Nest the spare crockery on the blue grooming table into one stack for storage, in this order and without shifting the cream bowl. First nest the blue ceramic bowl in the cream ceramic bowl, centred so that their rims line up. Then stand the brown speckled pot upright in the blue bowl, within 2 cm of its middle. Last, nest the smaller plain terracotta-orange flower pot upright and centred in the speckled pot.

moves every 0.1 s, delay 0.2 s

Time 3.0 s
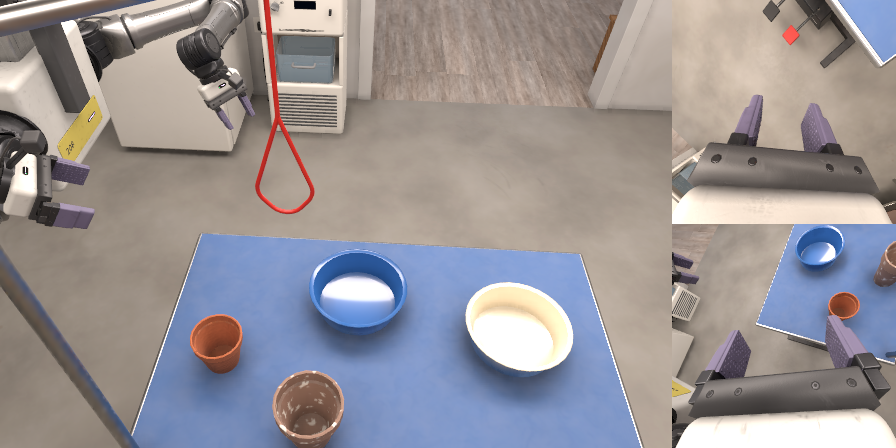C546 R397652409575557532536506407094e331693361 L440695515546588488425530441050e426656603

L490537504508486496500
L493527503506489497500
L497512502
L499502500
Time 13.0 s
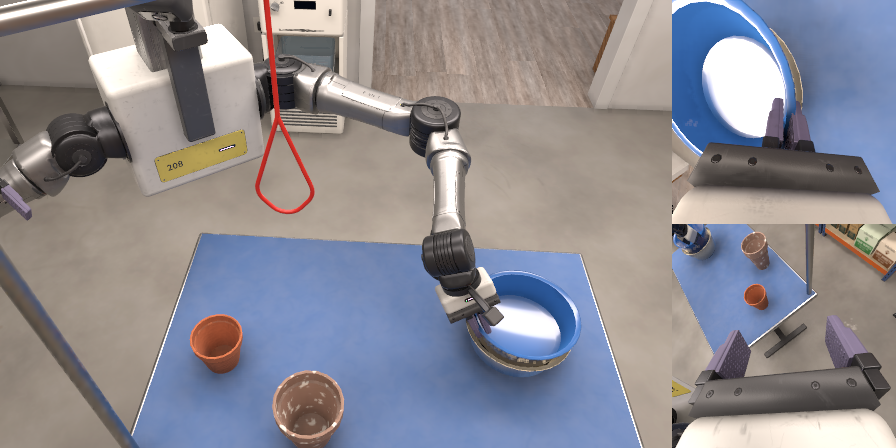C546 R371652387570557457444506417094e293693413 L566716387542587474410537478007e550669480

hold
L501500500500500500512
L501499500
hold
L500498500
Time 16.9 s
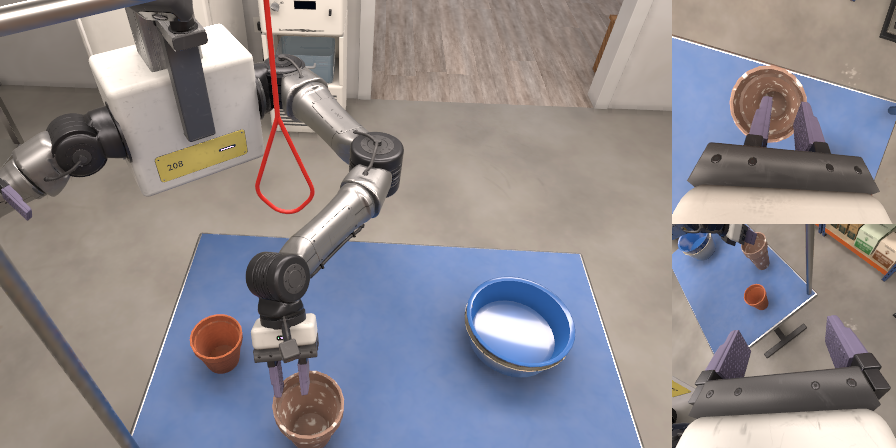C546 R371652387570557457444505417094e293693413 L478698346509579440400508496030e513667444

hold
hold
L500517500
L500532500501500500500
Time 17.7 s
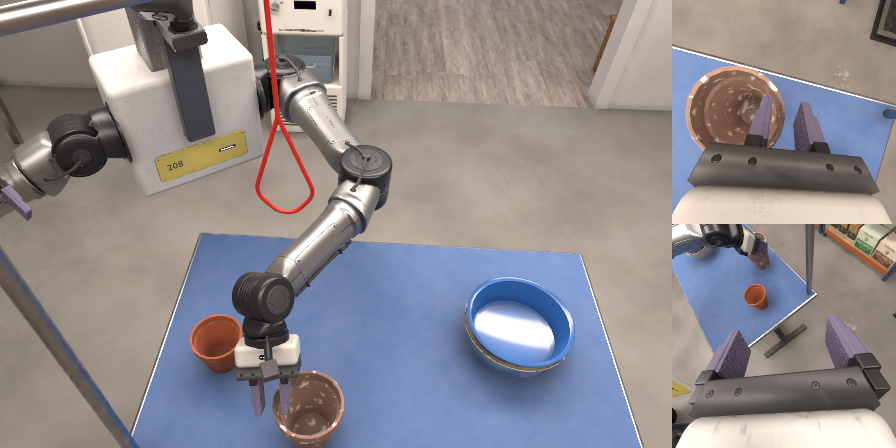C546 R371652387570557457444506417094e293693413 L474709344507578438400507498030e512673443

hold
L500500500
L500500500500501500470
hold
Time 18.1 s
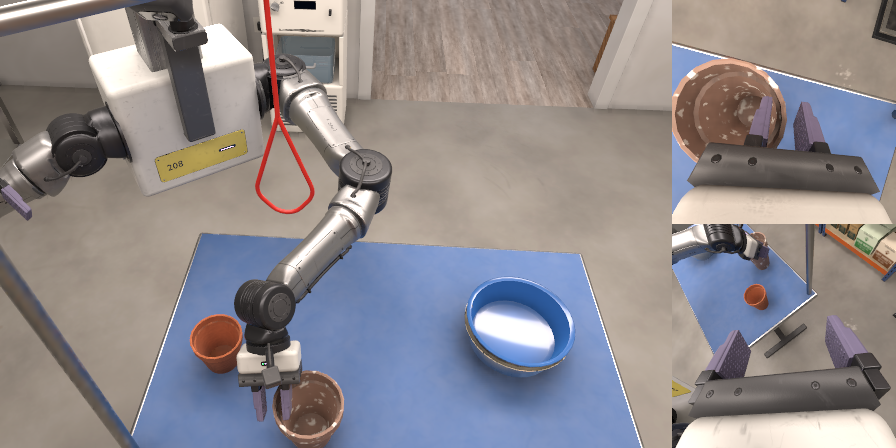C546 R371652387570557457444506417094e293693413 L474711344507578438400507497030e512674443

L500500500500500500500
hold
hold
hold
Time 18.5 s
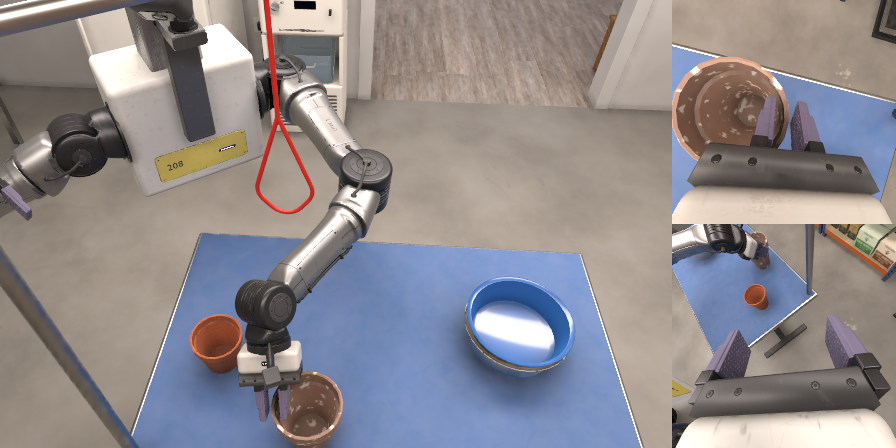C546 R371652387570557457444506417094e293693413 L474711344507578438400507498015e512674443

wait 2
L502485501
L506471502
L521462506499497500500
L535465512500493499500e522478513
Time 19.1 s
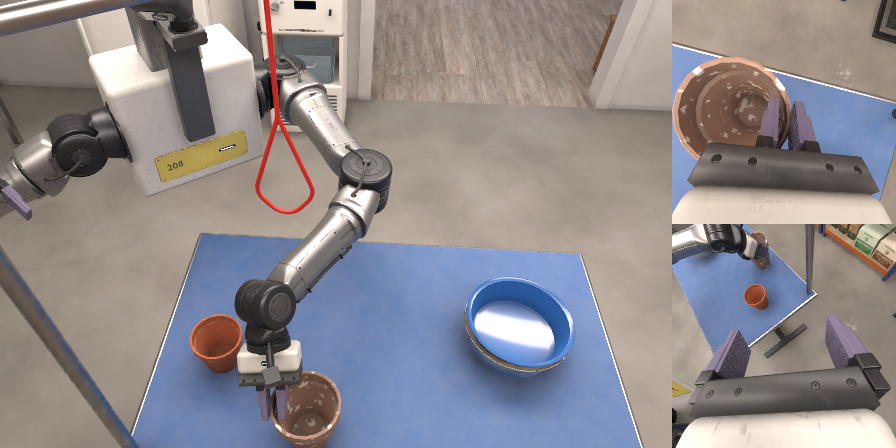C546 R371652387570557457444506417094e293693413 L475708344506578438400507498015e513671444

L545471517500491499500e527480517
L548479518500491500500e529485521
L551486518500492500500
L551487518500492500500
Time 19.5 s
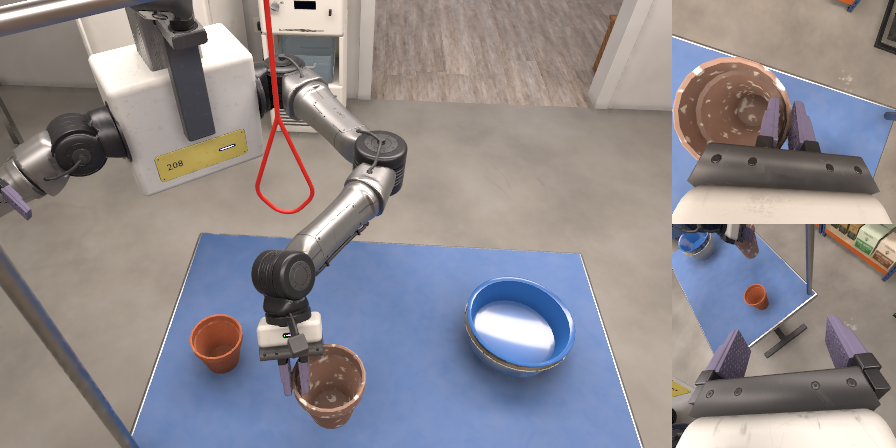C546 R371652387570557457444506417094e293693413 L492694350513578439401507487015e524664451

L551489519500492499500
L552491519500491499500
L552491519500491499500
L552491519500492500500
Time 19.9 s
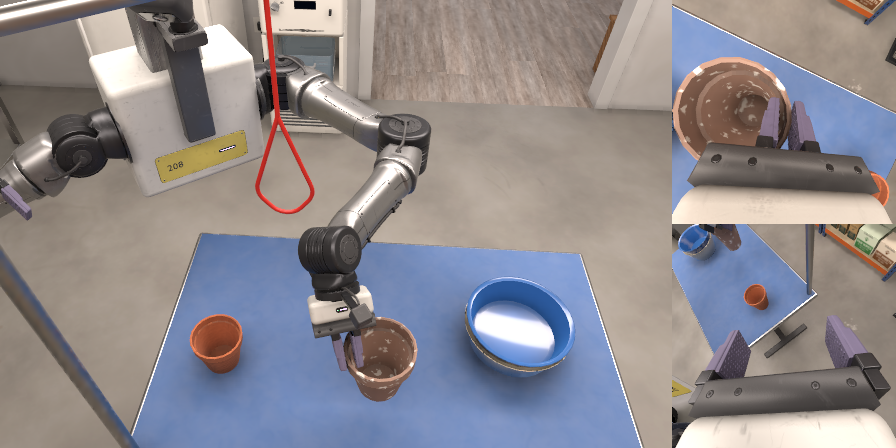C546 R371652387570557457444506417094e293693413 L510690357520578440403507477015e535662461

L552491519500492500500
L552491519500491499500
L551490519500491499500
L551490519500492499500
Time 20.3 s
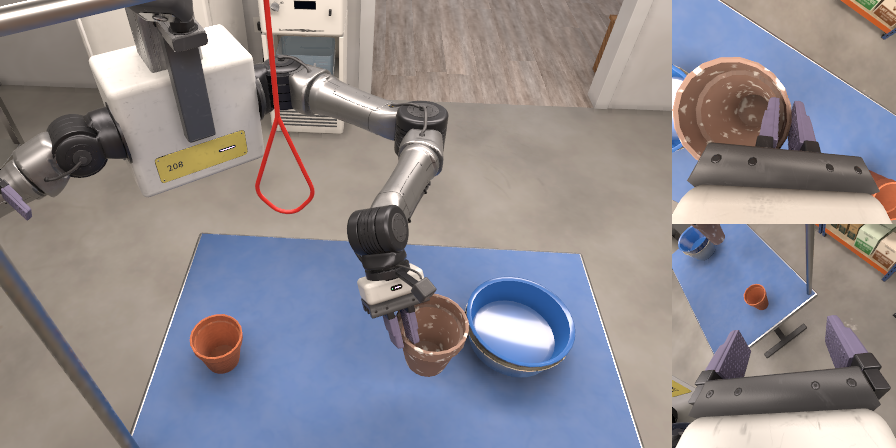C546 R371652387570557457444506417094e293693413 L532687365526578443406506465015e543661470

L552492519500492499500
L552493519500491499500e511496518
L552497520500491500500e510496517
L551503519500492500500e509499516
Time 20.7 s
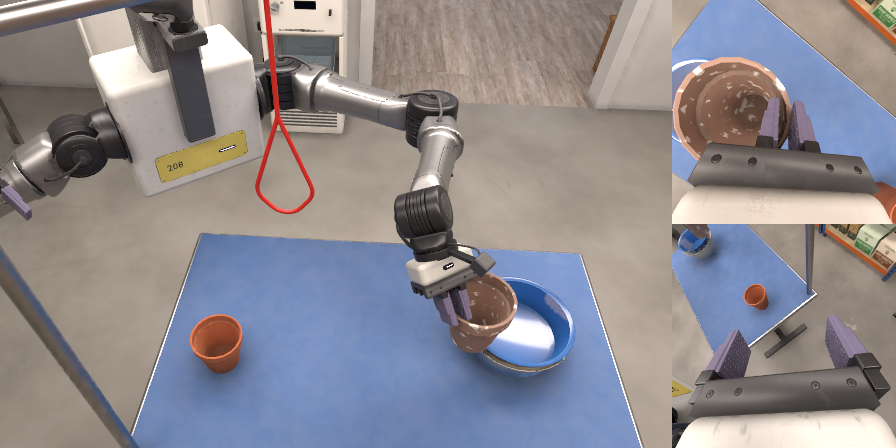C546 R371652387570557457444506417094e293693413 L556683374535578447412507453015e549660479

L546516517500492500500
L537525514500492499500
L521531509500494499500
L509529504
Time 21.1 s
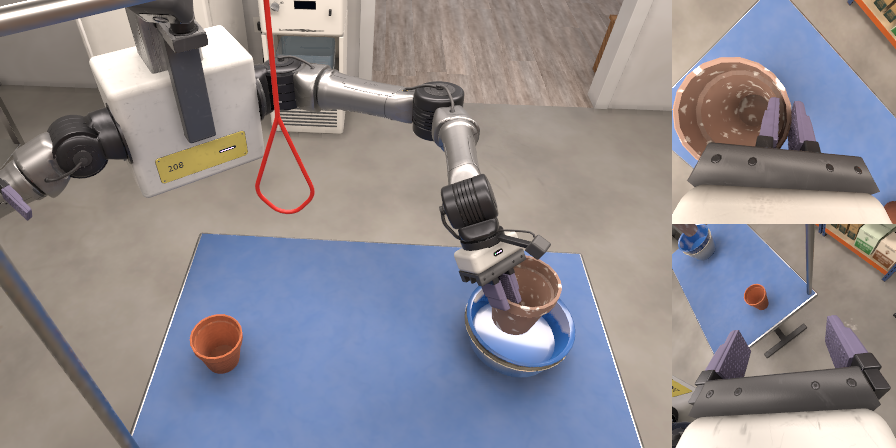C546 R371652387570557457444506417094e293693413 L573687381539578451417506444015e552663485

L501517500
hold
L500499500
hold
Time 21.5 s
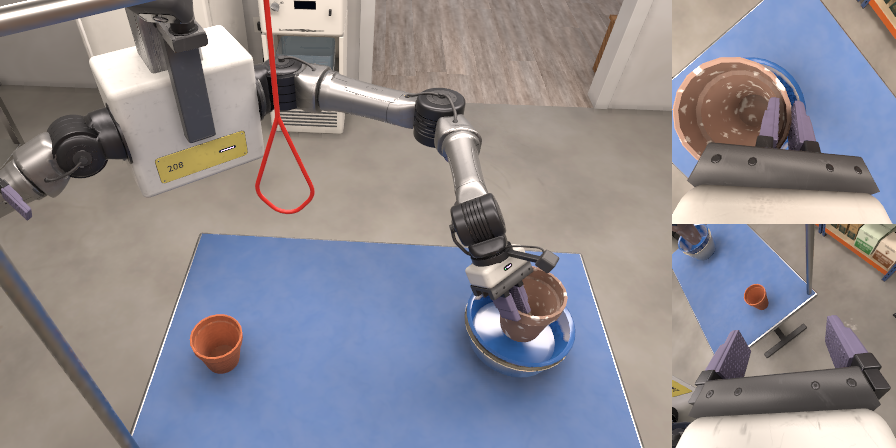C546 R371652387570557457444505417094e293693413 L577697382542577452420507441015e553666486

L500501500501500500500
L501508501502500502500
L502516501503500503500
L501518501
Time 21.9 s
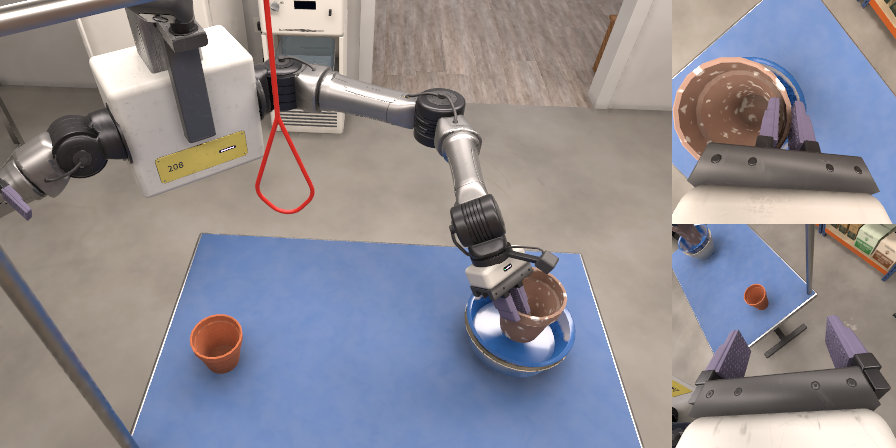C546 R371652387570557457444506417094e293693413 L577698382541578453420506441015e553667485

L500514501501500501500
L500510501
L501508500
hold
